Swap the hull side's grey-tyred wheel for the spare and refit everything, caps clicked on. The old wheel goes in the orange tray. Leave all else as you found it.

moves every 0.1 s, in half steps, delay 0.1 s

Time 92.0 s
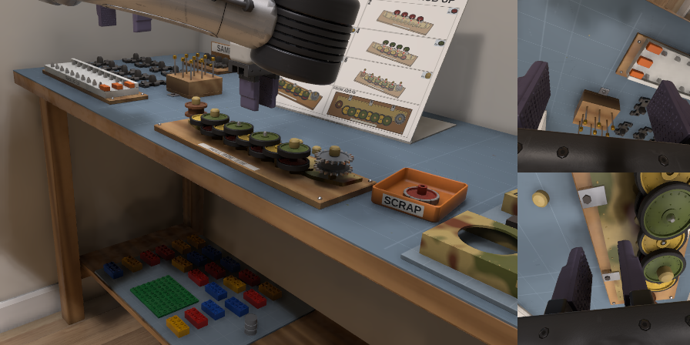C521 R512564488499600500424500435028e517518407 L439537536500600500421500561094e368499576

R581548508
R559540504500500497500
R532524501
hold
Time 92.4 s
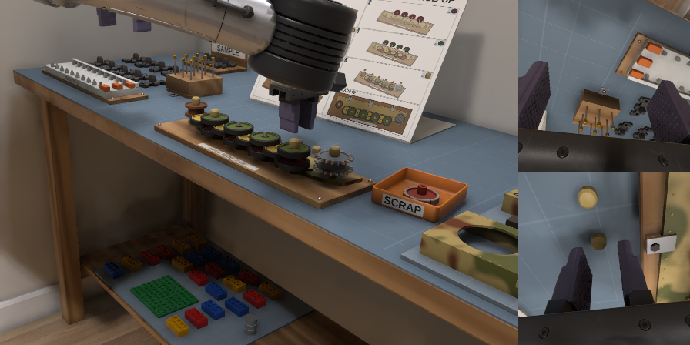C521 R525572489500600500424500435028e517520408 L439537536500600500421500561094e368499576

hold
R499500502
R500502500
R500518500
R500534500
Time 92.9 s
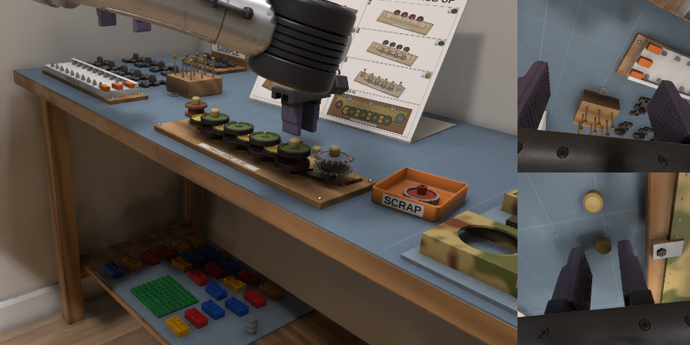C521 R526573489501600500424500435028e517521409 L439537536500600500421500561094e368499576

R499534502e498506503
R500522500
R503508500
hold
